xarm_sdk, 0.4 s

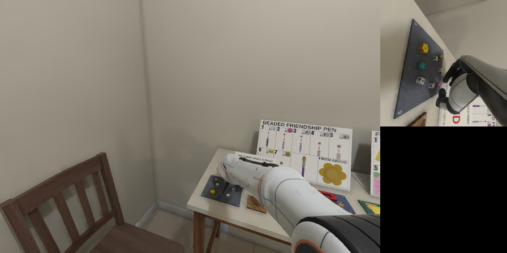R 725 -14 25, 36 -59 -72, 85 52 0, 9, tips 24 45 155, 25 89 157, 9 61 106, -14 57 94, -30 55 85. Base. Camera 34 164 540, 94 8 -32, 8 -100 0
arm.set_servo_cartesian([724.8, -14.5, 24.6, -180.0, 44.2, 121.4])
arm.set_gripper_position(55)
arm.move_thumb(24.3, 45.1, 154.9)
arm.move_index(25.1, 88.9, 156.5)
arm.move_middle(8.8, 61.3, 105.6)
arm.move_ring(-14.1, 56.8, 93.8)
arm.move_little(-30.5, 55.5, 85.1)
base.move(0.0, 0.0, 0.0)

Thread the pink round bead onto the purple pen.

arm.set_servo_cartesian([725.4, -13.9, 16.2, -180.0, 44.2, 121.4])
arm.move_thumb(24.4, 45.0, 155.0)
arm.move_index(25.2, 89.0, 156.9)
arm.move_middle(8.7, 61.4, 105.9)
arm.move_ring(-14.2, 56.8, 93.9)
arm.move_little(-30.1, 55.5, 85.1)
base.move(0.2, -0.1, 0.0)
